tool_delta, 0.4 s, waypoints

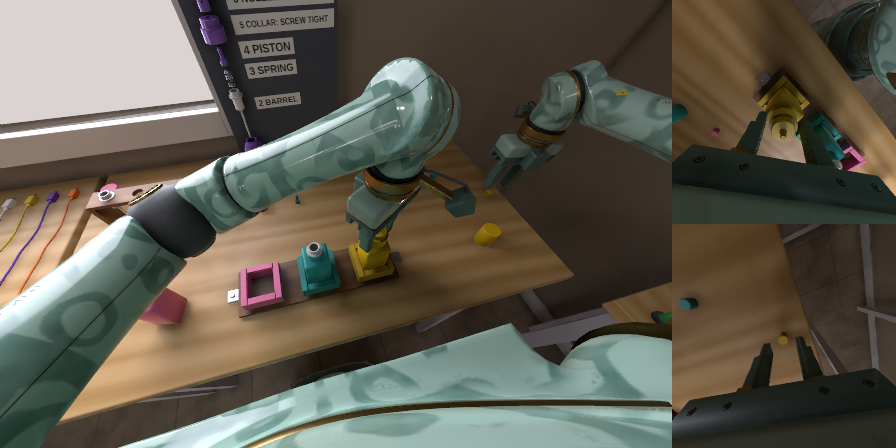R 399 395 400, -1 100 0, 99 1 10, 33. L 69 324 204, 1 100 0, -70 0 -72, 47. Base. Camera 445, 0 82 57, 100 0 0

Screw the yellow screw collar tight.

R500500500 L499501500500500477500 B500500500
